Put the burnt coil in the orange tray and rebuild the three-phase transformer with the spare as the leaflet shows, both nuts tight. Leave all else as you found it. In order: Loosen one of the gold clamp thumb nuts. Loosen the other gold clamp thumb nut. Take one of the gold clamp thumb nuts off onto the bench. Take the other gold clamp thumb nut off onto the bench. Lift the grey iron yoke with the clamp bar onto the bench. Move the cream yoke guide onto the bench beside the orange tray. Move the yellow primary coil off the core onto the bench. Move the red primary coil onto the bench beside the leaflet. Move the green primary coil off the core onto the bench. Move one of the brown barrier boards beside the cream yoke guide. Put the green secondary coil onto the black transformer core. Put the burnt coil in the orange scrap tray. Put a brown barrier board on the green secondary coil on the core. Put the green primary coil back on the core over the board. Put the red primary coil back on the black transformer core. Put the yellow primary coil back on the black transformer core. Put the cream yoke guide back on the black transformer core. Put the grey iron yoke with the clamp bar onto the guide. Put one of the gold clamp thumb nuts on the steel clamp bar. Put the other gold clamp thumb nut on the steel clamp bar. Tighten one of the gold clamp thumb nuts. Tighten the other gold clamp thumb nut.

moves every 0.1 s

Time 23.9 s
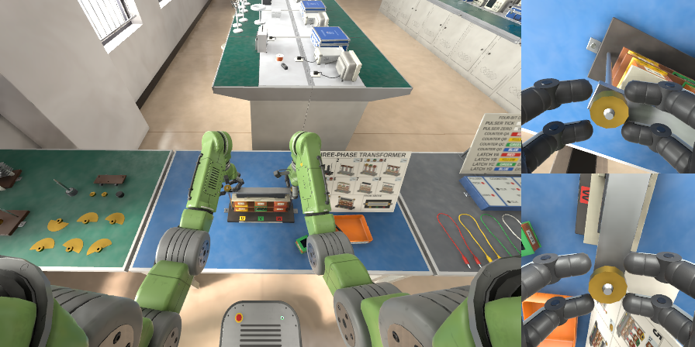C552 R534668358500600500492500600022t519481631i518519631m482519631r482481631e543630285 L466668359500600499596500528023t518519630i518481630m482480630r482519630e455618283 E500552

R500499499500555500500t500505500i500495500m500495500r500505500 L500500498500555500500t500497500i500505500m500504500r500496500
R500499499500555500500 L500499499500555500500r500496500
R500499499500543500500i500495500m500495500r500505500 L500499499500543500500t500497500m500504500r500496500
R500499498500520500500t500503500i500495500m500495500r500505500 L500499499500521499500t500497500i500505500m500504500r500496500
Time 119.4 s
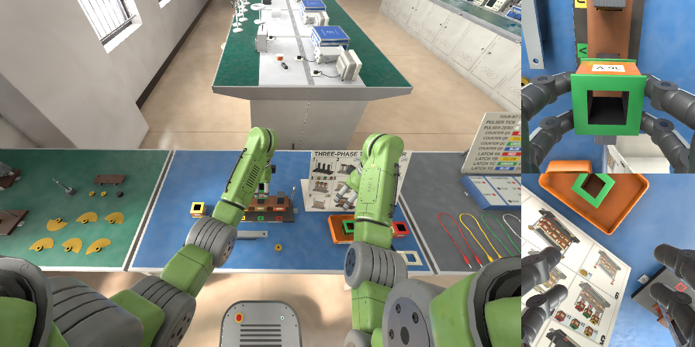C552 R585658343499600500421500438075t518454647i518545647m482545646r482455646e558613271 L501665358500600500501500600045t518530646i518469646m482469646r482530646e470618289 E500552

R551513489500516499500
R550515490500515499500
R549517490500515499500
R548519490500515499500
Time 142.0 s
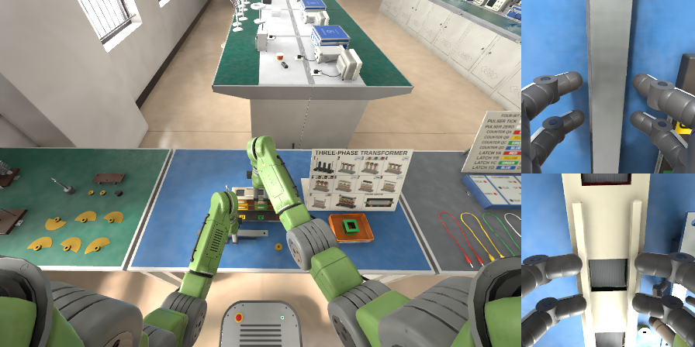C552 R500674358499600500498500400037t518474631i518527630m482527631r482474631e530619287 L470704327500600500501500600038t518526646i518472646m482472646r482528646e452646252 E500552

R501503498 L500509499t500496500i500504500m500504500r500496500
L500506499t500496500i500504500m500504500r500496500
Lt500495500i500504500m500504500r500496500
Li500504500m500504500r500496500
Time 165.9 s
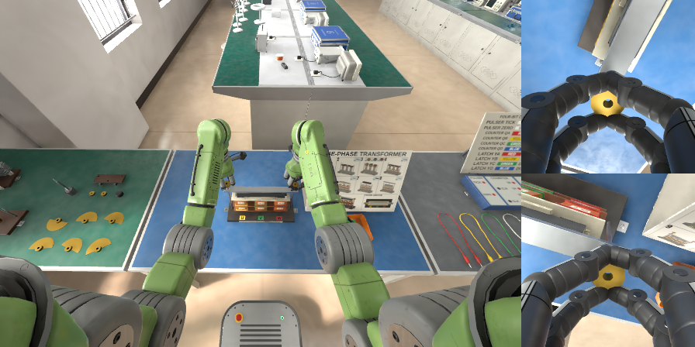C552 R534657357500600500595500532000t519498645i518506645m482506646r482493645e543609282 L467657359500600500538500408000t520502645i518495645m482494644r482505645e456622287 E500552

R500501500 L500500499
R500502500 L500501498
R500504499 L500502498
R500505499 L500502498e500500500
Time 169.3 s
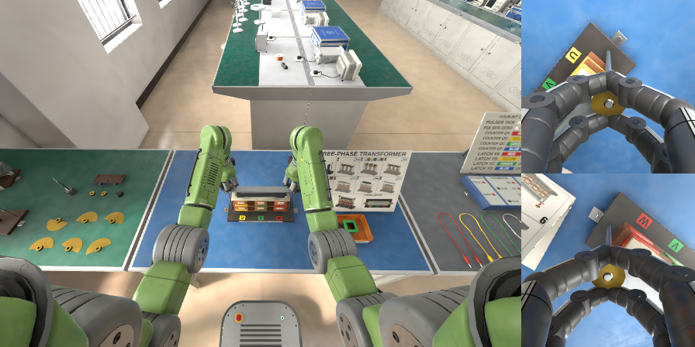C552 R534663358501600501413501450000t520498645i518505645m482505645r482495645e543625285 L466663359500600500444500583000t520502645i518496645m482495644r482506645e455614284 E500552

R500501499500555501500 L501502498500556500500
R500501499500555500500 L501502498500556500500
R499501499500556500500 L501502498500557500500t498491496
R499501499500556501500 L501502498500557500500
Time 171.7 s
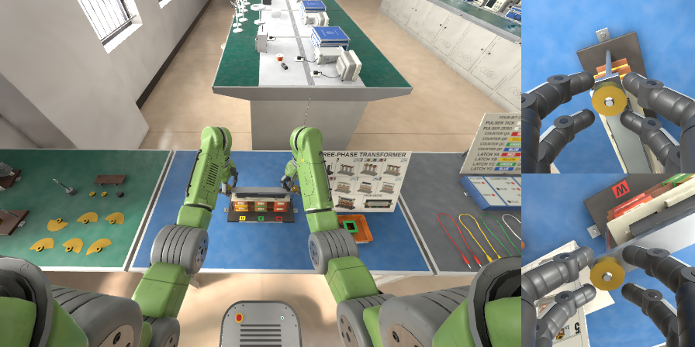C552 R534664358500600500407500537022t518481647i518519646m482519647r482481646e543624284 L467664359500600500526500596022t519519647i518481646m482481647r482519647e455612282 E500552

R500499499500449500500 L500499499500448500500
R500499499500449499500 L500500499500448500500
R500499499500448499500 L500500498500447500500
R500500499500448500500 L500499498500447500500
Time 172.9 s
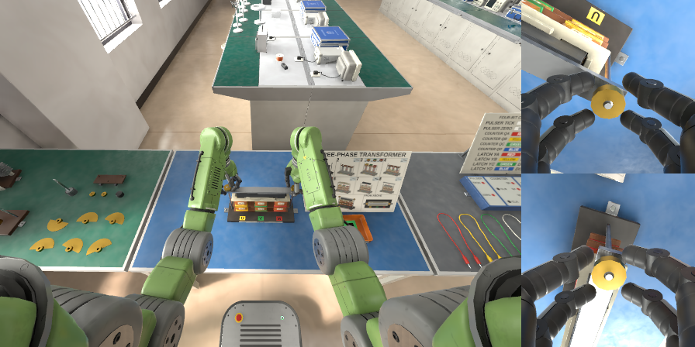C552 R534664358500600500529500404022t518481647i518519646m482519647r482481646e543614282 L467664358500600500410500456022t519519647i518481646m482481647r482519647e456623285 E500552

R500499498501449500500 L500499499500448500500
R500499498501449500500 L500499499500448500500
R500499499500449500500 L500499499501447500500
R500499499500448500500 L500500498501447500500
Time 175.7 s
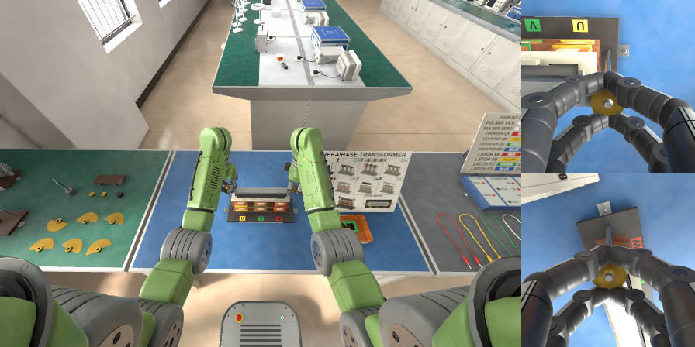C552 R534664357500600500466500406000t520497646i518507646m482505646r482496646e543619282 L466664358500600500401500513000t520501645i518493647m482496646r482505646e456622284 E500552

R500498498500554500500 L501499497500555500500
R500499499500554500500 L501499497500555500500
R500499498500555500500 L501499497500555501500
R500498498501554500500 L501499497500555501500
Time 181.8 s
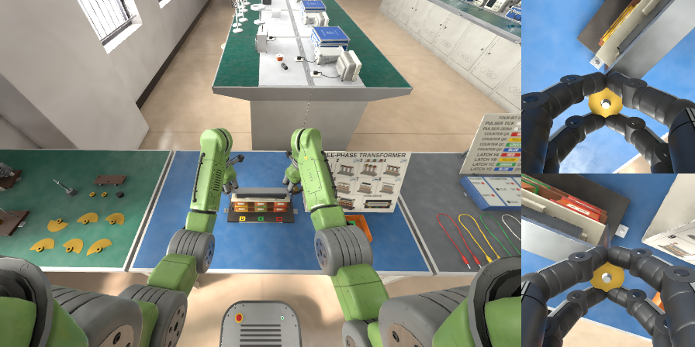C552 R534665357500600500591500541000t519494645i518506645m482505646r482491646e543611280 L466665358500600500563500422000t519505645i518491645m482491645r482505644e456628286 E500552

R500498499500534500500t500507497i500489495m500489495r500512495 L500498497500534500500
R500498499501550500500t500508496i500487494m500487494r500513494 L500498498500550500500t499492496m500513494r500488494
R500498499501555500500t500509496i500486493m500485493r500515493 L500498498500556500500
R499498499500556500500 L500498498500557500500
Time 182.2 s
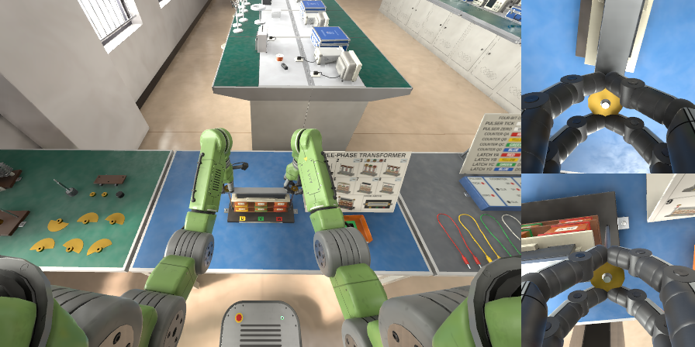C552 R534665357500600500598500478000t519494645i518506645m482505646r482493645e543614281 L466665358500600500504500400000t519503644i518491645m482493645r482503644e456626285 E500552

R500498500500556500500t499509496 L501498498500556500500
R500498500500556500500 L501498498500556500500
R500498499501556500500 L501498498500556500500
R500498499501556500500 L502498497500556500500
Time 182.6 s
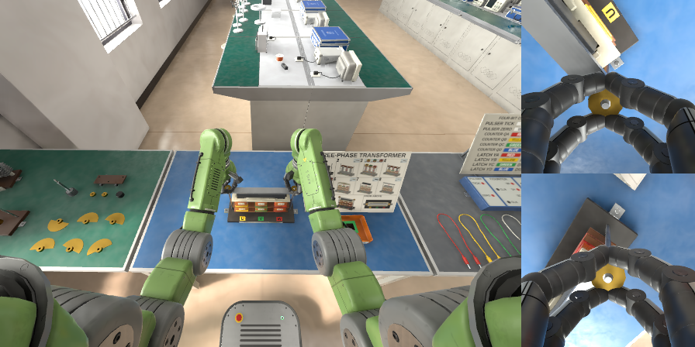C552 R534665357500600500549500413000t519496645i518505645m482505646r482494645e543618282 L466665358500600500428500430000t519503644i518492645m482493645r482503644e456623284 E500552

R500497499500556500500t499507497 L502497497500556500500
R500497500500556500500 L502498497500557500500e500488500
R500497500501556500500 L502497496500557500500
R500497499501555500500 L502497496500556500500
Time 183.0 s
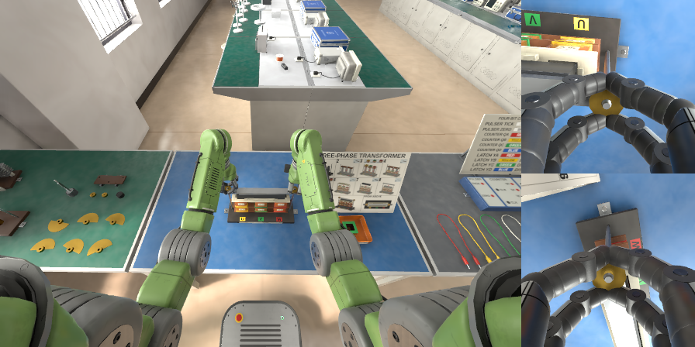C552 R534666357500600500468500405000t519497645i518505645m482505646r482495645e543622282 L466666358500600501400500507000t519503645i518493645m482493645r482504644e455620282 E500552

R500497499500555500500 L502498496500556500500
R501497499500556500500 L501497496500556500500
R501497499501556500500 L501497496500556500500
R501497499501556500500 L501497496500556501500
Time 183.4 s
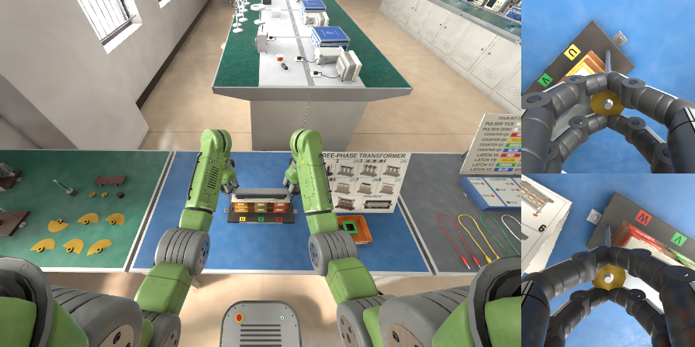C552 R534666357500600500408500460000t519497645i518505645m482505646r482495645e543626283 L466666358500600500438500578000t519504645i518494645m482495644r482505645e455617282 E500552

R500497499501556500500 L501497496500556501500
R501497499500556500500 L500497496500556500500
R501497499500556500500 L500497496500556500500e500486500
R501497499501556500500 L500497497500556500500
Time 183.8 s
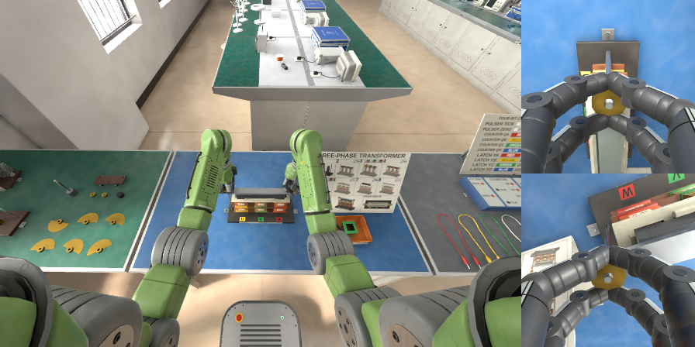C552 R534666357500600500409500541000t519496645i518505645m482505646r482494645e543628284 L466666358500600500516500599000t519504645i518494645m482495644r482505645e455612281 E500552

R501497499501555500500 L500497497500556500500
R501497499500555500500 L501497497500556500500
R501497499500555500500 L501497497500556500500
R501497499501555500500 L501496497500556500500
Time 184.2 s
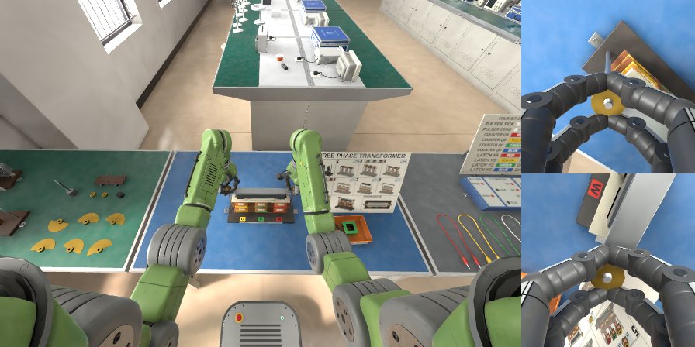C552 R534666357500600500460501591000t519496645i518505645m482504645r482494645e543631285 L466666358500600500578500563000t519504645i518494645m482495644r482505645e455608281 E500552

R501497499501556500500 L501496496500556500500
R500497498501556500500t499506497i500489495m500488494r500512495 L501496496500557500500t499494497i500510495m500508496r500489495
R500497498501555500500t499498499i500499499m500499498r500503498 L501496496500557500500t499502499i500501498m500499499r500499498e500495502
R500497498501543500500t499488501i500511501m500511500r500492500 L501496496500544500500t499511502i500491501m500489502r500510502
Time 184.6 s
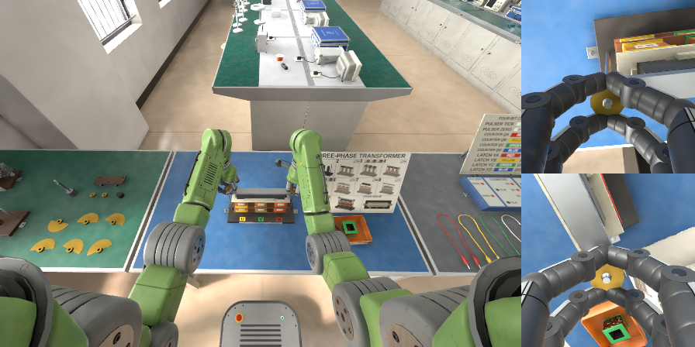C552 R534666357501600500550500587000t519495645i518504645m482504645r482493646e542631285 L466666358500600500596500474000t520504645i518492645m482495644r482505644e455606280 E500552

R500497498500521500500t499486501i500515502m500515501r500488501 L500497497500521500500t499515502i500489501m500486502r500514502
Rt499486502i500516502m500515502r500487502e500491499 Lt499514502i500489501m500486502r500515502
Rt500493501r500489501 Li500492501r500508501
R499500499500487500500t500498500i500503500m500503500r500496500 L500499499500488500500t500502500i500494500m500497500
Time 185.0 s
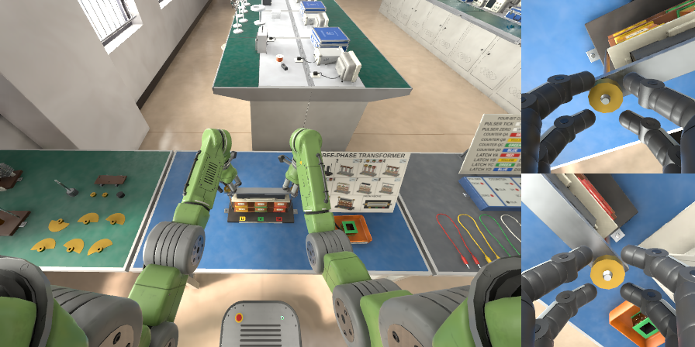C552 R534665358501600500565500576024t518480647i518520647m482519647r482480647e542630286 L466665358500600500590500456024t518520647i518480647m482480646r482519646e455605282 E500552

R500500500500465500500t500501500r500501500 L500499500500466500500t500499500i500499500m500501500
R500499499500450500500m500499500r500502500 L500499500500451500500i500502500
R501499498500446500500i500499500 L500499499501446500500
R500499498500445500500 L500499498501446500500
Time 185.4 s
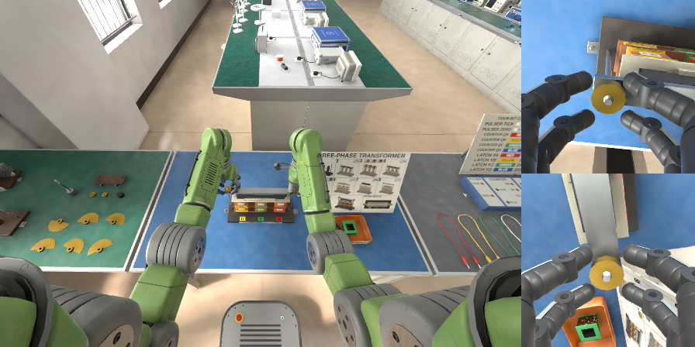C552 R534666358501600500506500600023t518481647i518520646m482520647r482480647e543629285 L466665358500600500598500519023t518519647i518480647m482481646r482519647e455608281 E500552

R500499498500445500500 L501499498500446500500
R500499499500445500500 L500499499500446500500
R500499499500445500500 L500500499500446500500
R500499499500446500500e500497500 L500500499500445500500e500505502
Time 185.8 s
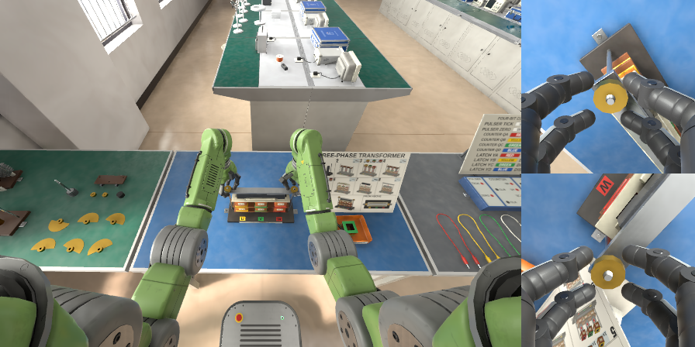C552 R534665358500600500438500578023t518481647i518519646m482519647r482481647e543626284 L466665358500600500562500579023t518519647i518481647m482481646r482519647e455612282 E500552

R500500499500446500500 L500499499500445500500
R500499499500445499500 L500499499500446500500
R500499498500445499500 L500499499501446500500
R500499499500445500500 L500499498501446500500
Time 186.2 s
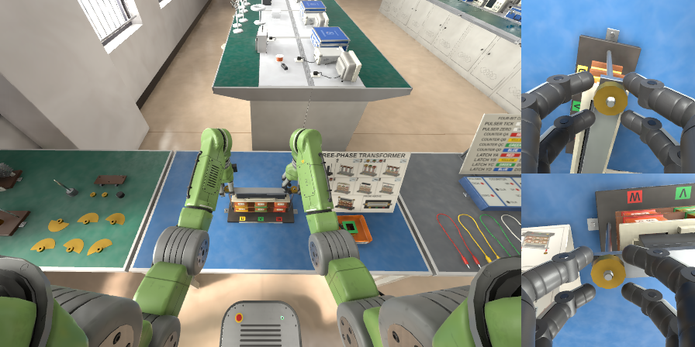C552 R534665358500600500400500497023t518481647i518519646m482519647r482481647e543624283 L466665358500600500474500597023t518519647i518481647m482481646r482519647e455615282 E500552

R500499499500445500500 L500499498500446500500
R500499499500445500500 L500499499500446499500
R500500498500445499500 L500499499500446500500
R500499499500445499500 L500500499500446500500
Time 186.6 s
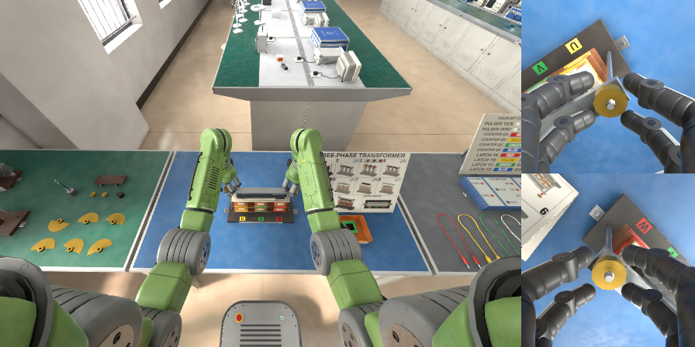C552 R534665358500600500435500424023t518481647i518519646m482519647r482481647e543621283 L466665358500600500412500547023t518519647i518481647m482481646r482519647e455619283 E500552

R500499499500445500500 L500500499500445500500
R500499499500445500500e501496501 L500499499500445500500e500504503
R500499498500445500500 L500499499500446499500
R499499498500446500500 L500499499500446500500
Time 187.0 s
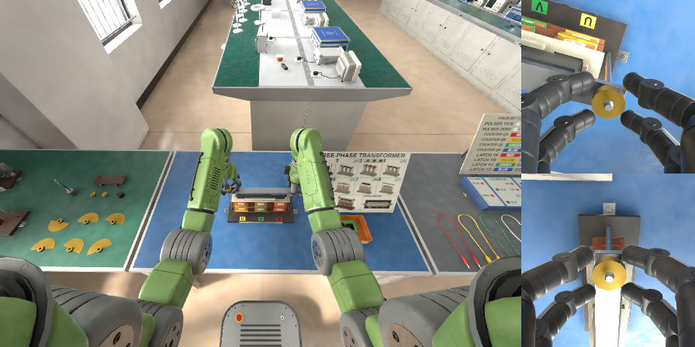C552 R534665358500600500513500401023t518481647i518519646m482519647r482481647e543618282 L467665358500600500406500467023t518519647i518481647m482481646r482519647e456622284 E500552

R500499499500445500500 L500499499500446500500
R500499499500445500500 L500499498500446500500
R500499499500445500500 L500499499501445500500
R500500498500445500500 L500499499501445500500
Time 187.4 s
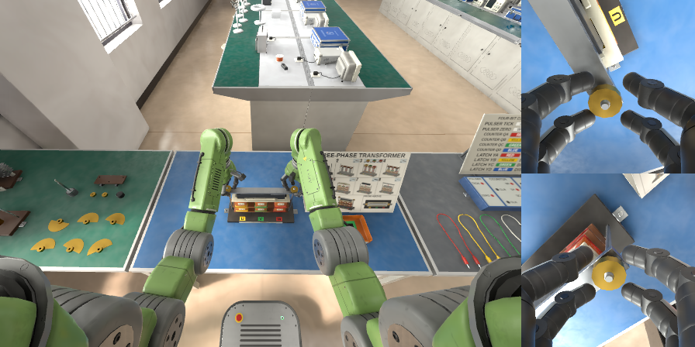C552 R534665358500600500582500443023t518481647i518519646m482519647r482481647e543614282 L466665358500600500460500408023t518519647i518481647m482481646r482519647e456626285 E500552

R500500498500445500500 L500499499500446499500
R500499499501445500500t500505500i500495500m500495500r500505500 L500500498500446499500t500495500i500505500m500504500r500495500
R500498499501445500500 L499500498500446500500
R500499499500458500500t500505500i500495500m500494500r500505500 L500499499500458500500t500495500i500505500m500504500r500495500
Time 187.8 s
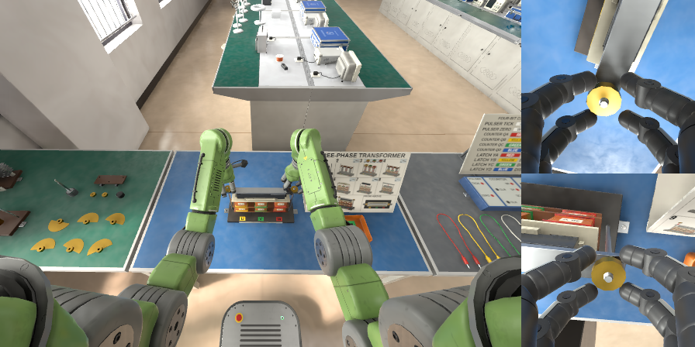C552 R534665358500600501598500522016t518484647i518516647m482516647r482484647e543611281 L466665358500600500540500408016t518516647i518484647m482484646r482516647e456629286 E500552

R500499499500480500500t500505500i500495500m500494500r500505500 L500499499500480500500t500495500i500505500m500504500r500495500
Rt500505500i500495500m500494500r500505500 Lt500495500i500505500m500504500r500495500
Rt500505500i500495500m500494500r500505500 Lt500495500i500506500m500504500r500495500
Rt500501500i500495500m500499499r500503500 Lt500495500i500506499m500505500r500495500
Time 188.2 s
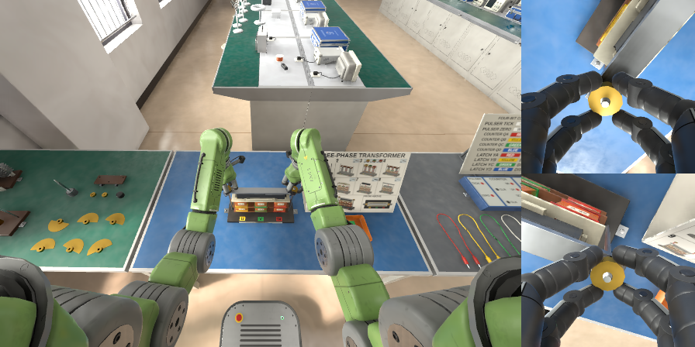C552 R534665358500600500592500539005t518489647i518511647m482512648r482488647e543610281 L466665358500600500556500417006t518510647i518487647m482487647r482511647e456629286 E500552

Ri500495500r500500499 Lt500495500i500507499m500505500r500495500
R500500498500512500500i500495500 L500499498500512500500t500495500i500508499m500505500r500495500
R500500498500534500500t500504499i500496498m500493498r500506498 L500499498500534500500m500506500r500495500
R500499499500550500500t500508497i500491496m500487496r500512496 L500499498500550500500i500505498m500503499r500497499e499487496
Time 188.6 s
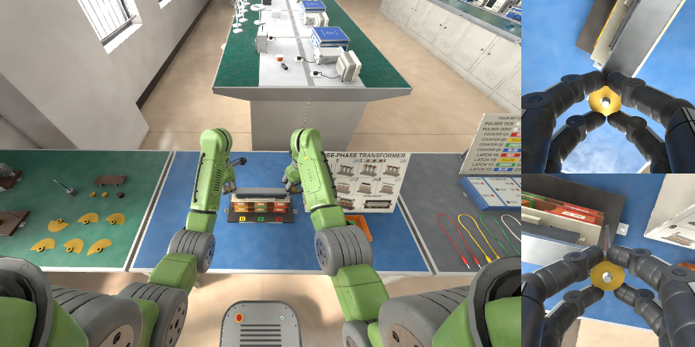C552 R534665358500600500599500516000t519490647i518506647m482512647r482489646e543611281 L466665358500600500535500406000t519506647i518490648m482491647r482507647e456629286 E500552

R499499498500555500500t500512495i500488493m500482493r500517494 L500500498500555500500t500493497i500512495m500510496r500490496
R500499499501555500500t500511495i500486493m500483492r500516493 L500500498500555500500t500491496i500516493m500513494r500487494
R500499499501555500500r500515493 L501499498500555500500t499488494i500520491m500517492r500483492
R500498499500555500500m500484492 L501499498500555500500t499490495i500519491m500515493r500485493
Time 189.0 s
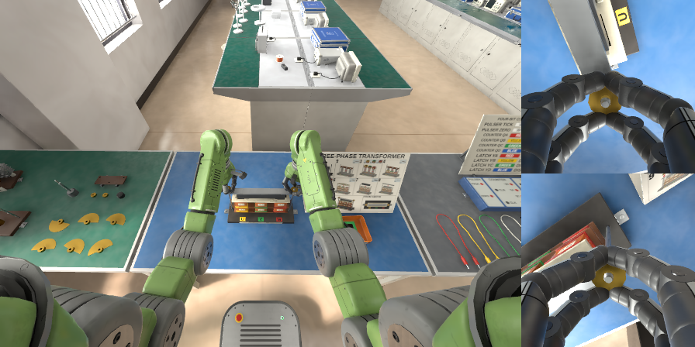C552 R534666357500600500579500438000t519496645i518504645m482507646r482494645e543616281 L466666358500600500455500411000t519502646i518492648m482493647r482504646e456625284 E500552

R500498499500555500500t499508496 L501499498500555500500t499494497i500515493m500513494r500488494
R500498499501555500500 L502499497500555500500
R500498499501555500500 L502499497500555500500e500489498
R500498499501555500500 L502499497500555500500
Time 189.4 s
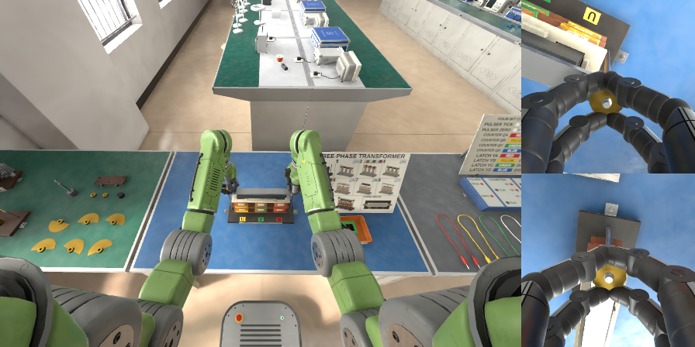C552 R534666357501600500507500400000t519496645i518504645m482507646r482494645e543619282 L466666358500600501404500473000t519502646i518493647m482494646r482505647e456622283 E500552

R499498499500555500500 L502499496500555500500
R499498499500555500500 L501499496499555500500
R499498499501555500500 L501499496499555500500
R499498499501554500500 L501499496500555500500
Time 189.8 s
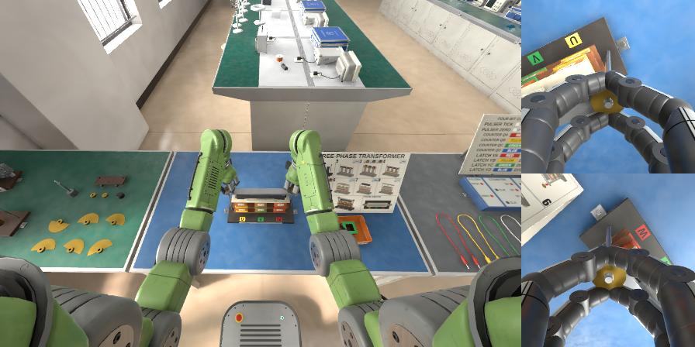C552 R534667357501600500431500427000t519496645i518504645m482507646r482494645e543623282 L466666358500600500415500553000t520502646i518494647m482495646r482506647e455618282 E500552

R499498499501555500500 L501499496500555500500
R500498499500555500500 L500499496500555500500
R500498500500555501500 L500499497500555500500
R500498500501555501500 L500499497500555501500
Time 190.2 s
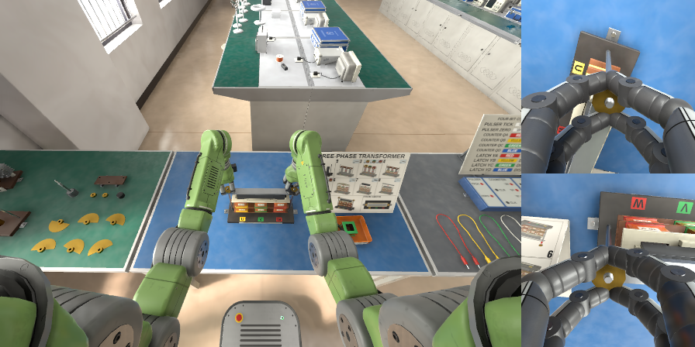C552 R534667357500600500400500502000t519496645i518504645m482507646r482494645e543626283 L466666358500600500482500598000t520503646i518494647m482496646r482507647e455615282 E500552

R500498499501555500500 L500499497500555501500
R500498499500555500500e499501504 L500499497499555500500
R500498500500555500500 L500499497499555500500
R500498499500555500500e500498503 L501499497500555500500
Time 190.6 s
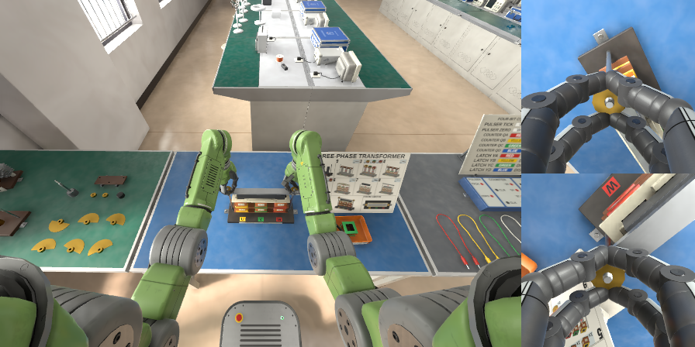C552 R534667357500600500426500568000t519496645i518504645m482506645r482494645e543628284 L466666358500600500552500585000t520503646i518494647m482496646r482507647e455611281 E500552

R500498499501555500500 L501499497500555500500
R500498499501555500500e500499502 L501499497500555500500
R500498499500555501500 L501499497500555500500
R500498499500555501500t499506497i500490494m500488494r500512494e500500502 L501499497500555500500t499495497i500512494m500508496r500488494
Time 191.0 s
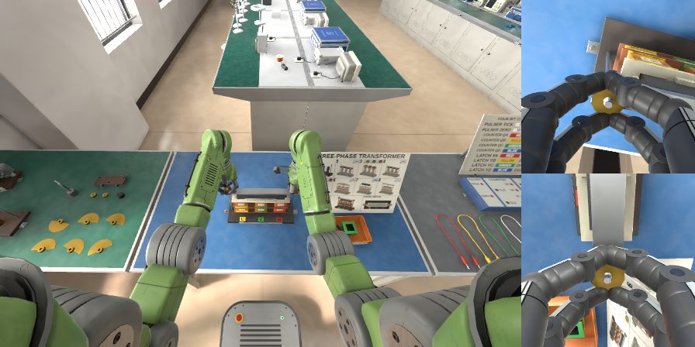C552 R534667357500600500511500599000t519496645i518503645m482506645r482494645e543628284 L466666358500600500600500509000t520502646i518493647m482496646r482506647e455607281 E500552

R500498499501555500500t499498499i500500498m500498498r500502498 L501499497500555500500t499504499i500502497m500499498r500498497
R500498498501542500500t499489501i500512501m500509500r500491500 L501499496500543500500t499514500i500492499m500489500r500509499e500498502
R500498498500520500500t499486502i500515502m500513501r500488501 L500499497500521500500t499516501i500489499m500486500r500514500
R500498499500505500500t499486502i500516502m500513501r500487501 Lt498515502i500489500m500485502r500514501
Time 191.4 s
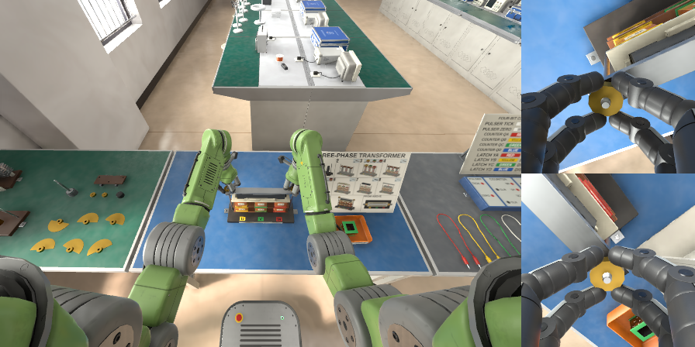C552 R534666357500600500563500577003t519489645i518508645m482510645r482490645e543629285 L467666358500600500588500452005t519510645i518488646m482491645r482509645e455605280 E500552

Rt500493501i500511502r500489502 Lt499508501i500491500m500488502r500508501
R499500498500487500500t500499500i500504501m500503501r500496501 L500499499500487500500t500502500i500496500m500496500
R500500499500465500500i500499500r500501500 L500499499500465500500t500499500i500500501m500501500
R500500499500450500500m500499501 L500499499500450500500i500502500
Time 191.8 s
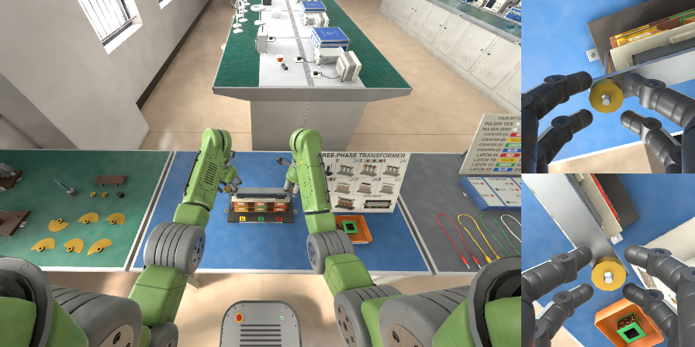C552 R534666358500600500544500590024t518480647i518521647m482520647r482479647e543628285 L466665358500600500596500474025t519520647i518479646m482479646r482519646e455606281 E500552

R500500499500446500500m500499500 L500500499500446500500
R500499499500445500500e500489498 L500499499500445500500
R501499498500445499500 L500499499500444500500
R500499498500445500500 L500499499500445500500
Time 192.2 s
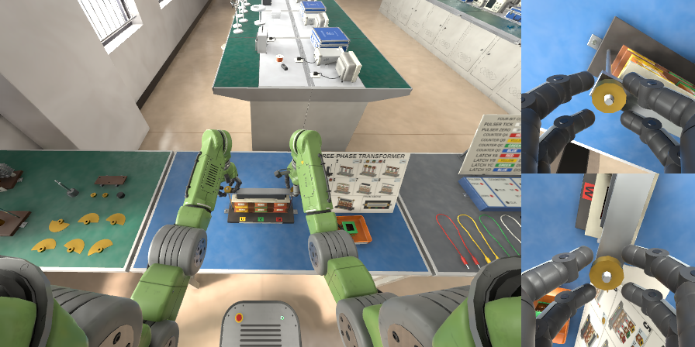C552 R534667358500600500464500593022t518481647i518519647m482519647r482481646e543625284 L466666358500600500585500553022t518519647i518481646m482481647r482519646e455611282 E500552

R499499499500445500500 L500500498500445500500
R500499499500445500500 L500499499501445500500
R500499499500445500500 L500499499501445500500
R501499499500445500500 L500499499500445500500
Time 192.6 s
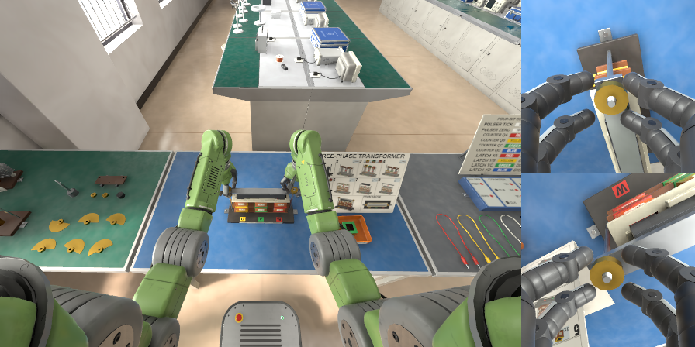C552 R534667358500600500407500536022t518481647i518519647m482519647r482481646e543622283 L466666358500600500518500598022t518519647i518481646m482481647r482519646e455615282 E500552

R501499499500445499500 L500499499500445500500
R500499499500445499500 L500500499500445499500e500505503
R499499498500445500500 L500500499500445500500
R500499498500445500500e500489499 L500499499500445500500
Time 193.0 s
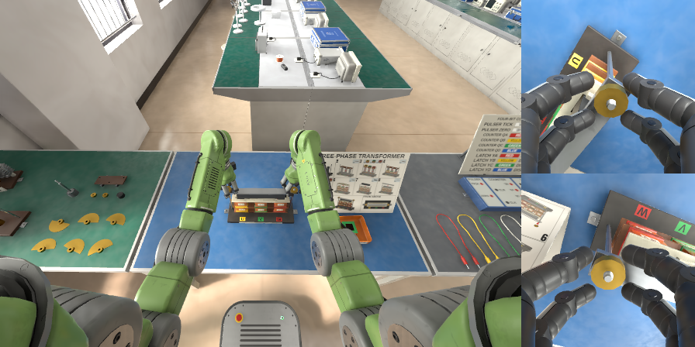C552 R534666358500600500411500455022t518481647i518519647m482519647r482481646e543619282 L466666358500600500439500579022t518519647i518481646m482481647r482519646e455618283 E500552

R500499499500445500500 L500499499500445500500
R500500499500445500500 L500500498500444500500
R500499499500445500500 L500499499500445500500
R500499499500445500500 L500499499500445500500
